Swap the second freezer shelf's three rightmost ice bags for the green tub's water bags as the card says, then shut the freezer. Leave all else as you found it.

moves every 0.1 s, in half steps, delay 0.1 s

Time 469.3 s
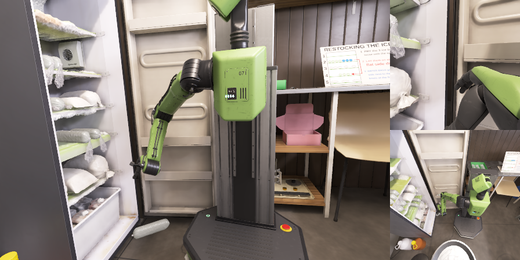C511 R418608522440567544508451587085t515496624i521597625m504597625r487597622e460534519

R500548500e500548500
R500550500e500548500
R500550500e502548499
R501550498e502548499
R501546498e500546500
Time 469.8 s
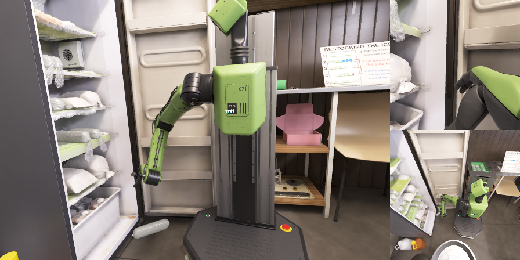C511 R417621522440567544508451587085t515496624i521597625m504597625r487597622e460546519

R502548499e500546500
R500550500e500548500
R500550500e502548499
R502550499e502548499
R502550499e502548499
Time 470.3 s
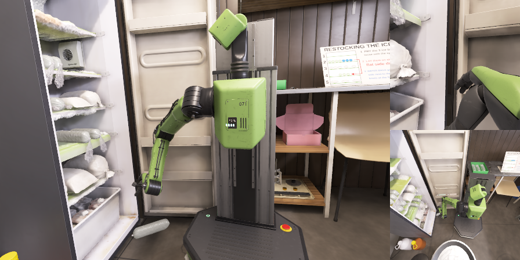C511 R417635522440567544508451587085t515496624i521597625m504597625r487597622e460559519

R502550499e502548499
R500548500e500548500
R500548500e500548500
R502548499e500546500
R502550499e502548499
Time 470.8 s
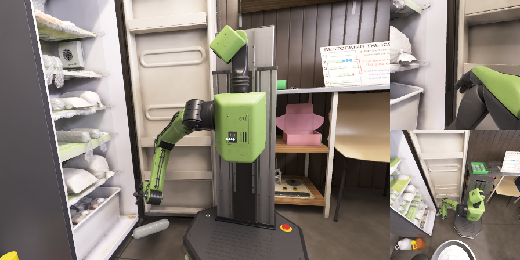C511 R417646522440567544508451587085t515496624i521597625m504597625r487597622e460571519

R502548499e500546500
R500548500e500546500
R500546500e500546500
R500548500e500548500
R502548499e500548500
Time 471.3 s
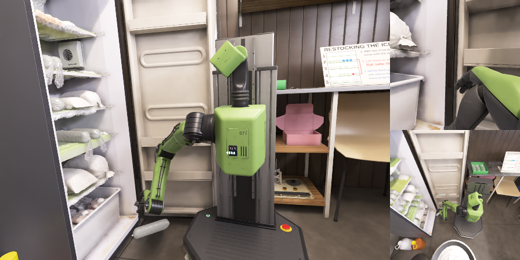C511 R417659522440566544508450586085t515496624i521597625m504597625r487597622e460583519

R502550499e502548499
R502550499e502548499
R500548500e500548500
R499542498e498544501
R499536498e496540501
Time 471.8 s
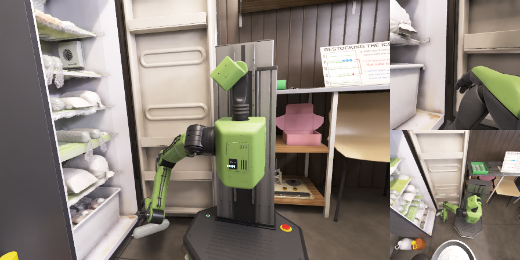C511 R417670522439566544508450586085t515496624i521597625m504597625r487597622e460596519

R500528500e498530501
R500520500e500522500
R500514500e500514500
hold
hold
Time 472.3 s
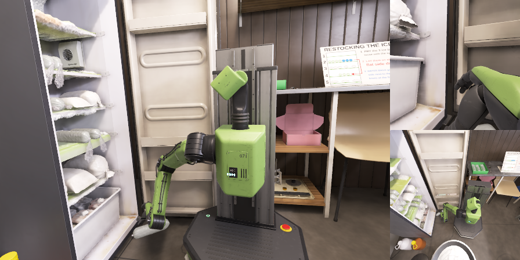C511 R418675522439566544508450586085t515496624i521597625m504597625r487597622e460601519

hold
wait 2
R500506500
R500518500e500518500
R500534500e500536500
R500550500e500548500
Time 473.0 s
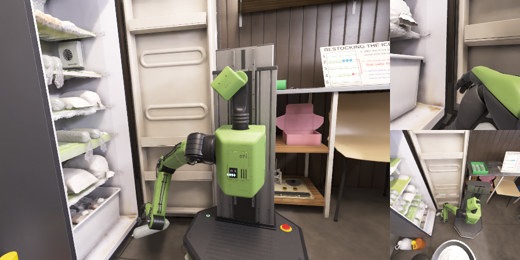C511 R417679522439566544508450586085t515496624i521597625m504597625r487597622e460605519

R500558500e504554499
R502558499e504554499
R502552499e502550499
R502548499e500548500
R500546500e500546500
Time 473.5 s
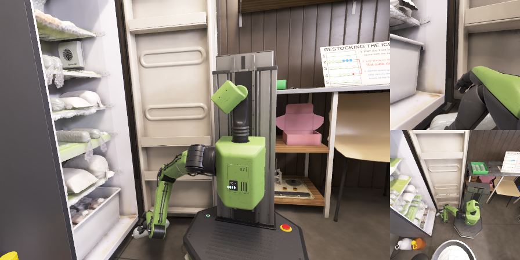C511 R417692522440567544508451587085t515496624i521597625m504597625r487597622e460618519

R500544500e500544500
R500534500e497538503
R502520499e499522502
hold
hold
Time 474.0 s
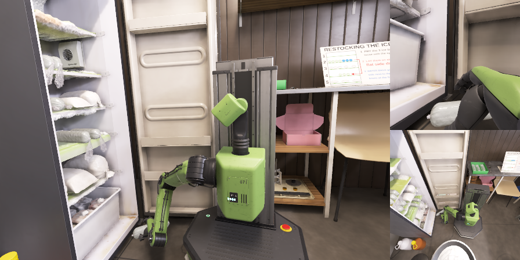C511 R418700522439566544508450586085t515496624i521597625m504597625r487597622e460626520

hold
hold
R490504515499498498500
R482510532499496498500
R479512542499494496500
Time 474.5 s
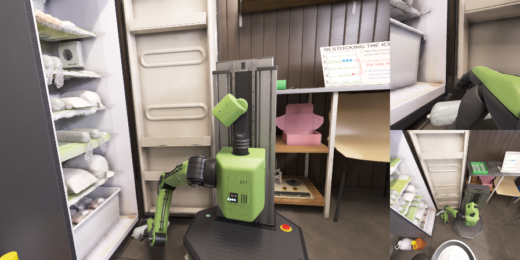C511 R416701525439566543506450586085t515496624i521597625m504597625r487597622e459624520

R481514541498494494500
R481516543498492492500
R481518543496494493500
R483518542494494493500
R486520537492494494500
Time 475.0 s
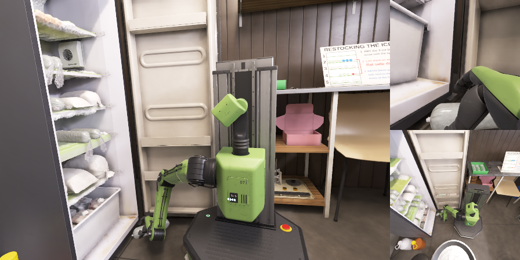C511 R411705534440570538499452588085t515496624i521597625m504597625r487597622e459621522

R490518530494494493500
R494514521494496493500
R496512516494498495500
R498514515494498495500
R500514515494498495500
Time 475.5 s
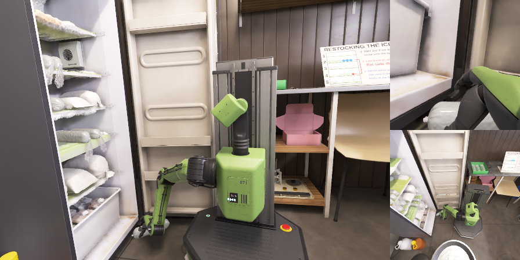C511 R409709541442575532494457590085t515496624i521597625m504597625r487597622e459619523

R500514513494498495500
R500516513493498496500
R500516513493498496500
R501516512493498496500
R503516512493498496500
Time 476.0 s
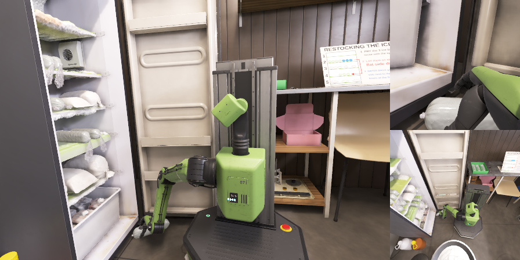C511 R409713544445579526490463592085t515496624i521597625m504597625r487597622e460619523

R505516511493500496500
R505514509493500496500
R502510506
R501504502
hold
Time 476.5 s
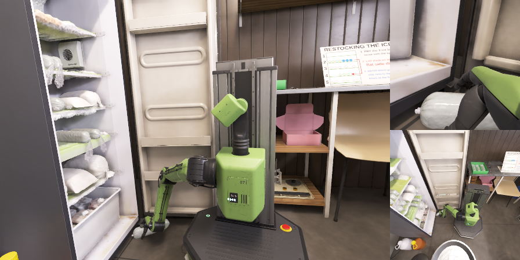C511 R409717546447582521489468594085t515496624i521597625m504597625r487597622e461619524

hold
Rt500506500i500496500m500496500r500497500
R501498498t500507500i500495500m500495500r500496500
hold
R501498498t500506500i500495500m500495500r500496500
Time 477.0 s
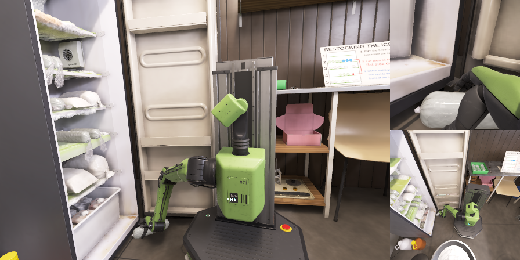C511 R410717545447582521489468594074t515503624i521592625m504592625r487594622e461619524

R501500498t500506500i500495500m500495500r500496500
R501498498t500506500i500495500m500495500r500496500
R501498498502500499500t500505500i500495500m500495500r500496500
R501498498t500505500i500495500m500495500r500496500
R503500497t500505500i500495500m500495500r500496500
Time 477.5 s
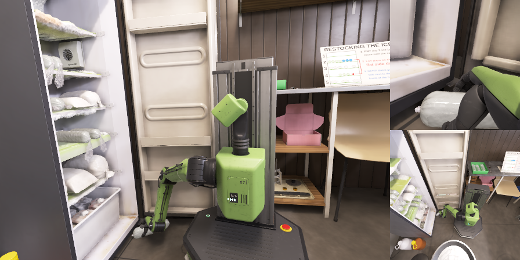C511 R410716545447582522489467594060t515510624i521585625m504585625r487588622e461619524

R503500497i500495500m500495500r500496500
Rt500504500i500495500m500495500r500496500
R501498498t500499500i500495500m500495500r500495500
R501498498i500495500m500495500r500500499
Ri500495500m499500500
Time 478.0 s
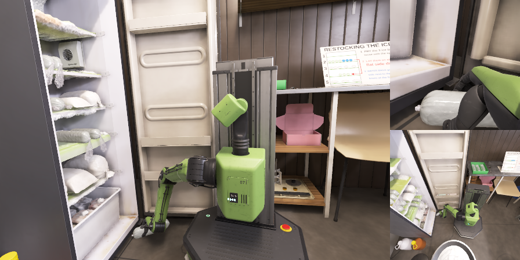C511 R411716544447582522489467594051t515511624i521577625m504579626r487583622e461619524

R501500498i500495500
Ri500495500r500501500
Rt501505500i500498499m500497499r500499500
Rt501513499i500494499m500495499r500498500
Rt501520498i499490498m501493499r500497500
Rt501521497i499488498m500493499
R501500498t502523496i499486497m500492498r501496500
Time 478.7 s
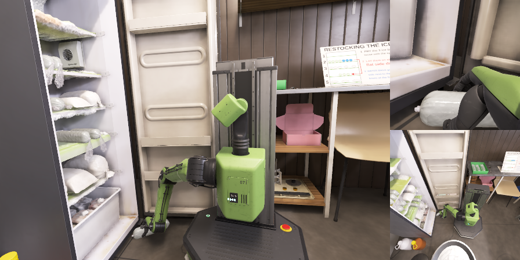C511 R411716544448582522488468594047t514514624i521574625m504578625r487584621e461619524

R505498488501502502500t503529494i500483496m500490498r501495500
R508498479499504504500t503530493
R507496473498504507500t504532492i499481495m501488497r500495500
R506496471498504507500t504533492
R504496472498504507500
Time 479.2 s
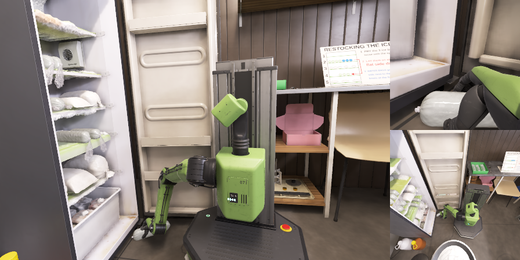C511 R412716539445581522492468594046t514514624i521573625m504577625r488582621e461620524

R506498471498506507500
R504498472500506506500
R502498470500506506500
R500498471500506506500
R500498471498506507500
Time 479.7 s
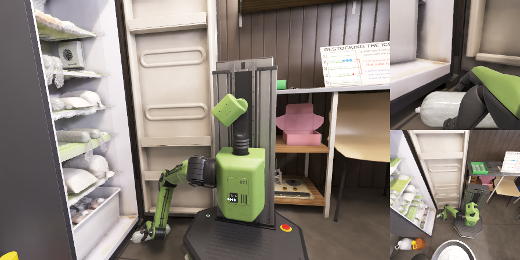C511 R413715531442578524498469595045t514514624i521573625m504577625r488582621e461623522

R499500469
R499500469499504504500
R497500470499504504500
R498500473499504504500
R497500484501504502500
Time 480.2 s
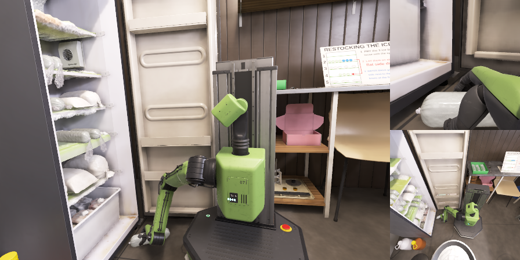C511 R412715523440576526502470595045t513514624i521573625m504577625r488582621e461627520

Rt506533492i500481495m500490498r500496500
R499498498
R500498500
R500500500500500500500t504525495i500486497m500492499r500497500
Rt501509499i500495499m500497499r500499500
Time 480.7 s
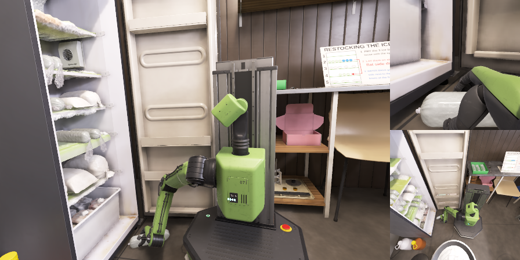C511 R412716523441576526502469595046t515514624i521573625m504576625r488581622e461628519

R501500502500500500500t499499500i500501500m500501500r500501500
R501502502t499498500i500502500m500502500r500503500
Rt500498500i500504500m500504500r500504500
Rt500497500i500504500m500505500r500505500
Rt501491500i500514500m500512500r500511500
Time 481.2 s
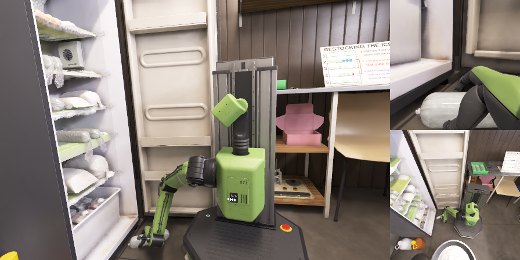C511 R412716523441576526502469595055t514509624i521577625m504581625r488586622e461628519

R501500502500500500500t501487500i500518500m500516500r500516500
Rt501490500m500512500r500511500
R500500500r500503500
Rt500499500r500497500
hold
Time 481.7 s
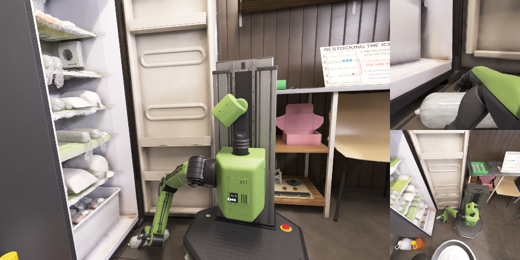C511 R412716523441576526502469595081t515498624i521594625m504595625r488597622e462628519

Rt500501500
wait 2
R516500506499502498500
R532498511
R540496515499502496500
R539498514501502496500
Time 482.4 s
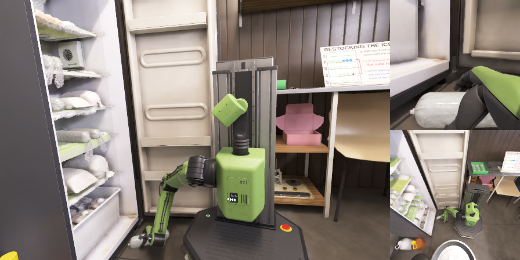C511 R416716525442577526503469595080t515499625i521594625m504595625r488595622e463627521

R540500515500502494500
R539500514498502494500
R539498514499504496500
R539500512497504497500
R539502512495506497500
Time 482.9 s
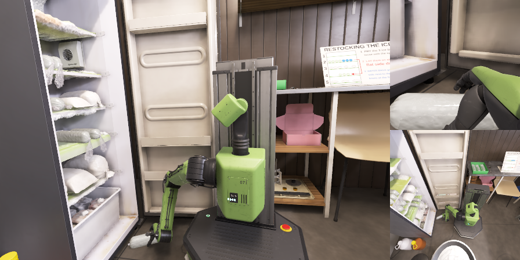C511 R427716529446579527504470595080t515499625i521594625m504595625r488595622e468625525

R536502510496506499500
R525502507
hold
R502500499
hold
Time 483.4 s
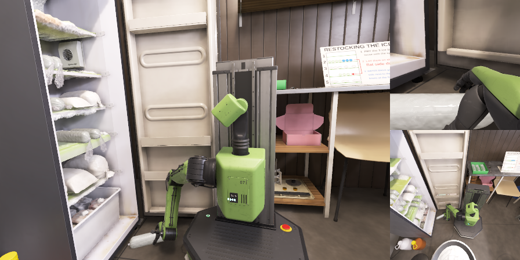C511 R433716531447581527507472596080t515499625i521594625m504595625r488595622e470624526

R500500500498500501500t500504500i500496500m500496500r500497500
R501500498i500495500m500495500r500496500
R502500493t500504500m500495500r500496500
R502502491498500499500t500504500i500495500m500495500r500496500
R502502491t500504500m500496500r500496500
R504500486497502503500t500504500r500496500
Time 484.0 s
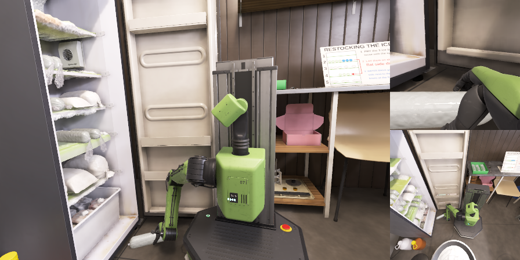C511 R433716529448581526507474596067t515505625i521587625m504588625r488590622e470624526

R506500477495506506500t500506500i500496500m500498500
R504502472496508507500t501514500i499492500m500496500r500499500
R504502470496510509500t501517499i499490500m500494500r500498500
R502502472497512511500t500497500i500503500m500501500r500497500
R500502473497512511500t499490500m500502500
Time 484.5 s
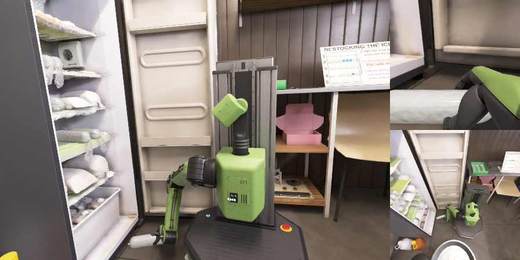C511 R434716523444578527515478596050t516518624i521581626m504584625r488587622e472628524

R498502471497512511500t499488500i501507500r500499500
R496500472498512513500t500495500i500503500
R495502470498512513500i500501500
R496502472498512513500i500499500
R494502473500514513500
